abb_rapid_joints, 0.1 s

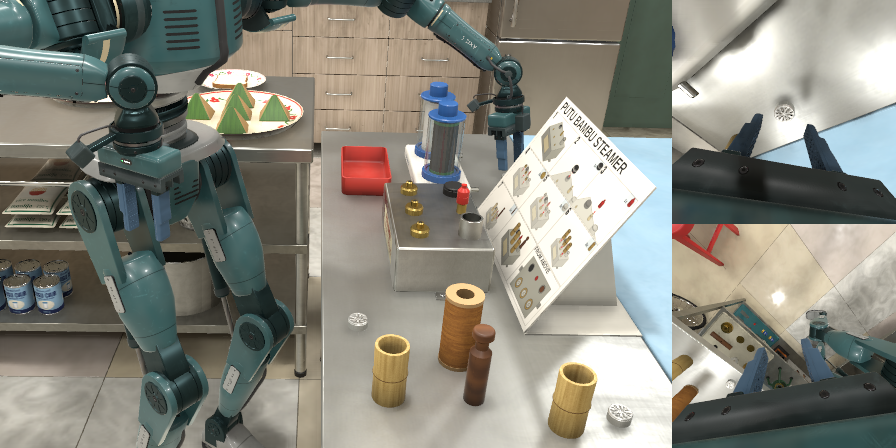R joints 113 81 -122 136 -95 81 137, 302 -301 201, 0 0 -100, -99 -15 0, 47. L joints 79 67 -120 51 -58 48 -34, 452 621 50, 20 -2 -98, 10 99 0, 58. Torso joints 448. Base. Camera 1038 -844 676, -53 71 -47, 79 61 3
T_ROB_R: MoveAbsJ [112.7,80.6,-122.2,136.5,-94.8,80.7,136.9], vmax, fine, tool0;
T_ROB_R: g_MoveTo 47.2;
T_ROB_L: MoveAbsJ [79.4,67.4,-119.8,50.6,-58.1,47.7,-33.5], vmax, fine, tool0;
T_ROB_L: g_MoveTo 58.2;
Set_torso [447.6];
Set_base [0.0,0.0,0.0];

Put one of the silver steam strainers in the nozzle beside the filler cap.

T_ROB_R: MoveAbsJ [112.7,80.5,-122.1,136.4,-94.8,80.7,136.9], vmax, fine, tool0;
T_ROB_L: MoveAbsJ [75.4,65.4,-118.5,47.6,-55.4,46.2,-35.7], vmax, fine, tool0;
